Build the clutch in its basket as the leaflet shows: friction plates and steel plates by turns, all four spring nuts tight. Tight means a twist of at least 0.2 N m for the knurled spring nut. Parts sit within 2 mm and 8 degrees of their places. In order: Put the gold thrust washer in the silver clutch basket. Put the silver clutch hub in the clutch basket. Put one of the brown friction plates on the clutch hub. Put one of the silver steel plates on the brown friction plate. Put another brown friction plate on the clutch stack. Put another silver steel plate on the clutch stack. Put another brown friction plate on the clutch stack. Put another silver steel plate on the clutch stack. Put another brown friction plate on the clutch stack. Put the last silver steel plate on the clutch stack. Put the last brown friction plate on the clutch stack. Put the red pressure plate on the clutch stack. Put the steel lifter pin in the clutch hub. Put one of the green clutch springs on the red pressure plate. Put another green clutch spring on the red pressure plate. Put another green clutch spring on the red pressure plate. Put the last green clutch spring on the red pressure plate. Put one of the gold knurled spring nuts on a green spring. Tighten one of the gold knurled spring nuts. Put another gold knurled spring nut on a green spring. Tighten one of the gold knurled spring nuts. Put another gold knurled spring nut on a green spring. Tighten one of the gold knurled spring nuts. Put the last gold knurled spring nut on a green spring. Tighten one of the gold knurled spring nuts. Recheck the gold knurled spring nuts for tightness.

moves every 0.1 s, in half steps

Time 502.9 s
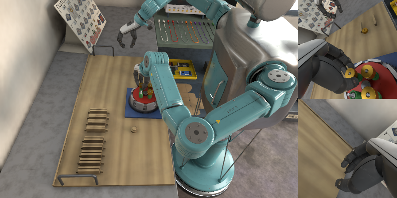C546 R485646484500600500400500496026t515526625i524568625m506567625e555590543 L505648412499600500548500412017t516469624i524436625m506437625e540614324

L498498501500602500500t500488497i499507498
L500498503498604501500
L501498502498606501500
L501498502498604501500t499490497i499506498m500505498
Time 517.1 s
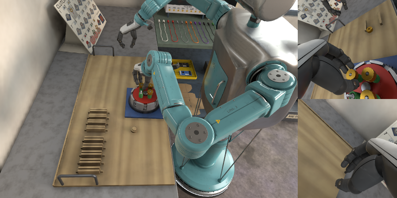C546 R485646485500600500400500496026t515526625i524568625m506567625e555590543 L505648412498600500556501417024t515472624i524434625m506434625e540614324

Lt500501500i500504500m500504500
Li500505500m500505500
Li499500500
Lt500493499i499502499m500501499
Lt501480495i498507498m500505497
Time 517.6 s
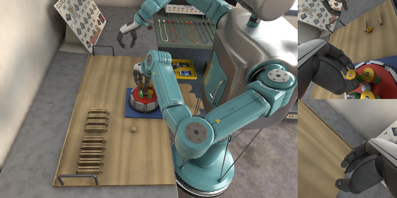C546 R485646485500600500400500496026t515526625i524568625m506567625e555590543 L505648413498600500555501417019t515472624i524438625m506438625e540614324

Lt503471489i498513495m500511494
Li498514495
L500500500500504500500t503473489i498515494m499513494
L500500500500538500500t503472489m499514494
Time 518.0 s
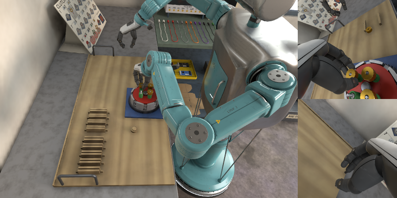C546 R485646485500600500400500496026t515526625i524568625m506567625e555590543 L505648412498600500552501414015t516469624i524438625m506438625e540614324

L500502500499578498500i497515495
L500502500497598500500t502471488i497516494
L501502502498606501500t500470487i497517494
L503502500498608501500
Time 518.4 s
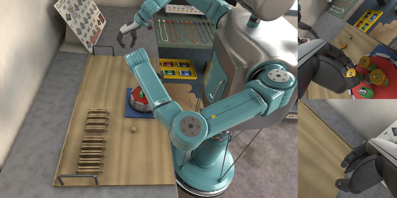C546 R485646485500600500400500496026t515526625i524568625m506567625e555590543 L505648412499600500493500400015t519469624i524438625m506440625e537614329

L503502500498606501500
L503500500499572498500
L503500500499530498500
L503500497498508501500t497470487
